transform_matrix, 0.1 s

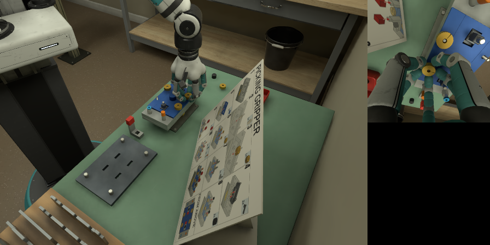R 438 452 82, 0 0 -100, -99 16 0, 27, tips 0 -21 147, 20 -7 146, 12 18 147, -13 18 146, -20 -6 147. Base. Camera 961 76 636, -56 38 -73, 58 82 -2
matrix: -0.163 -0.987 -0.003 0.438 -0.987 0.163 -0.005 0.452 0.005 0.003 -1.000 0.082; gripper: 0.027; thumb: 0.000 -0.021 0.147; index: 0.020 -0.007 0.146; middle: 0.012 0.018 0.147; ring: -0.013 0.018 0.146; little: -0.020 -0.006 0.147
base: 0.000 0.000 0.000

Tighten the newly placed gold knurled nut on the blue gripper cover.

matrix: -0.053 -0.999 0.001 0.438 -0.999 0.053 -0.005 0.451 0.005 -0.001 -1.000 0.082; gripper: 0.019; thumb: 0.000 -0.016 0.147; index: 0.016 -0.005 0.146; middle: 0.010 0.013 0.147; ring: -0.010 0.014 0.146; little: -0.014 -0.004 0.147
